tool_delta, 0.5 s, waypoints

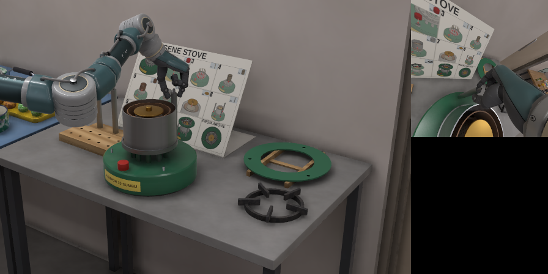R -83 625 1716, 0 100 0, 92 0 40, 10, tips 16 30 124, 15 65 126, 6 45 69, -10 42 62, -21 40 56. Base. Camera 840, 0 40 91, 100 -1 0

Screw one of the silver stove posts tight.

R500500500500500500490t489511499i512490498m500500500r500500500l500500499
